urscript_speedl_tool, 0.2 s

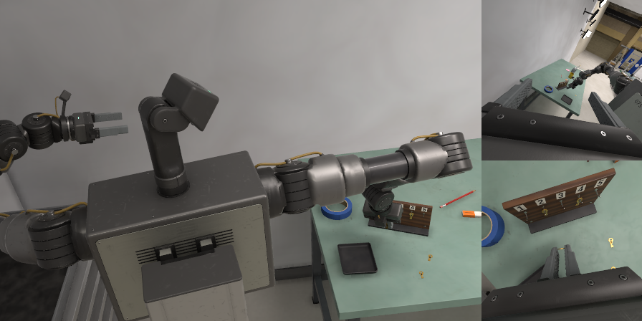R 363 1120 1183, 27 90 33, 88 -10 -46, 13. L -394 642 1151, 93 17 34, 36 -16 -92, 110. Camera 1212, -6 57 82, 99 10 0

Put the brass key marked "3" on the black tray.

speedl(in_tool([-0.194, -0.105, -0.059, 0.01, -0.02, 0.36]), a=5) # right
rq_move(231) # right
speedl(in_tool([0.000, 0.000, 0.000, 0.00, 0.00, 0.00]), a=5) # left
rq_move(0) # left
